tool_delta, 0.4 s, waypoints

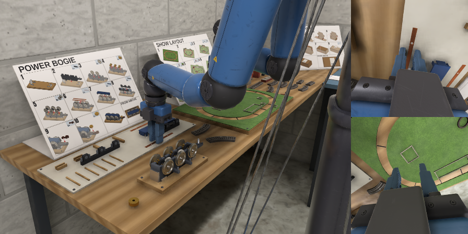R 181 343 1189, 0 100 0, 88 0 47, 40. L -62 440 903, 0 100 0, -79 0 62, 17. Base. Camera 460, 0 37 93, 100 0 0

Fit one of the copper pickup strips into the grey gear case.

R500500500500500501501 L500500502501500500483 B500501500
